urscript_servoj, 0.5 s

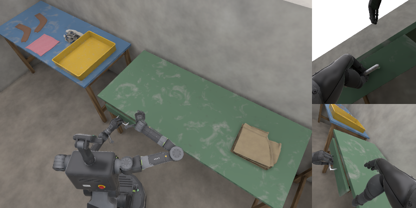R joints 96 77 -70 136 64 -67 51, 458 -243 933, 20 8 -98, 95 21 21, 96, tips 15 -13 122, 21 105 124, 4 107 125, -12 108 121, -28 104 102. L joints 21 0 -23 76 -43 30 49, 568 -61 713, 67 -66 -34, -25 24 -94, 0, tips 15 -41 123, 22 -48 125, 5 -44 121, -12 -47 121, -27 -48 109. Torso joints 170. Base. Camera -380 -519 2458, 55 8 -83, 6 -100 -6
servoj([1.6719, 1.3453, -1.2272, 2.3666, 1.1245, -1.1619, 0.8958]) # right
rq_move(0) # right
set_thumb([0.015, -0.013, 0.122]) # right
set_index([0.021, 0.105, 0.124]) # right
set_middle([0.004, 0.107, 0.125]) # right
set_ring([-0.012, 0.108, 0.121]) # right
set_little([-0.028, 0.104, 0.102]) # right
servoj([0.3735, -0.0029, -0.3934, 1.3312, -0.7429, 0.5280, 0.8633]) # left
rq_move(255) # left
set_thumb([0.015, -0.041, 0.123]) # left
set_index([0.022, -0.048, 0.125]) # left
set_middle([0.005, -0.044, 0.121]) # left
set_ring([-0.012, -0.047, 0.121]) # left
set_little([-0.027, -0.048, 0.109]) # left
set_torso([0.170])
set_base([0.000, 0.000, 0.0000])

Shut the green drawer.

servoj([1.6710, 1.3461, -1.2277, 2.3670, 1.1239, -1.1609, 0.8959]) # right
set_index([0.021, 0.107, 0.124]) # right
set_middle([0.004, 0.108, 0.125]) # right
set_little([-0.028, 0.105, 0.101]) # right
servoj([0.4101, -0.0229, -0.3949, 1.2836, -0.7428, 0.5302, 0.8543]) # left
set_thumb([0.019, -0.074, 0.105]) # left
set_index([0.018, -0.025, 0.112]) # left
set_middle([0.005, -0.041, 0.120]) # left
set_base([0.000, 0.000, 0.0002])
